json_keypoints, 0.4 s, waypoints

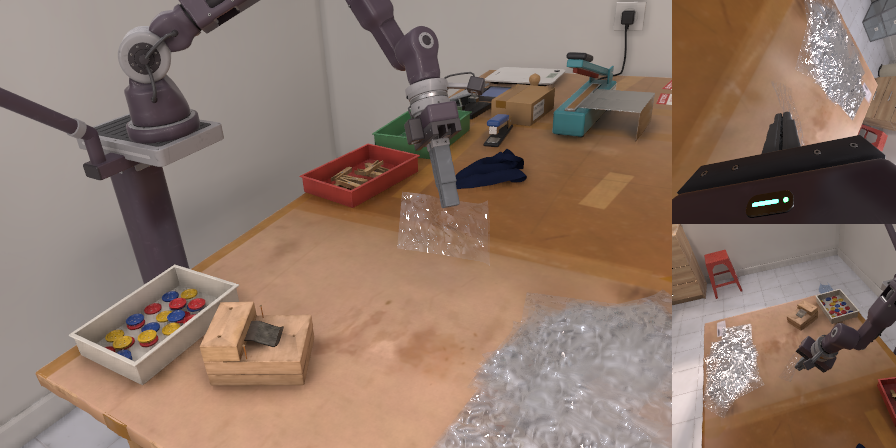R 599 148 115, 39 -37 -85, 63 -57 53, 2. Camera 982 -609 529, -56 68 -46, 80 59 -11
{"arm": {"points": [552.6, 192.0, 216.1, 592.4, 154.3, 108.8, 605.9, 141.9, 120.3]}}

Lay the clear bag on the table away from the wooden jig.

{"arm": {"points": [550.5, 255.6, 191.5, 591.3, 224.9, 82.4, 605.8, 214.1, 92.8]}}
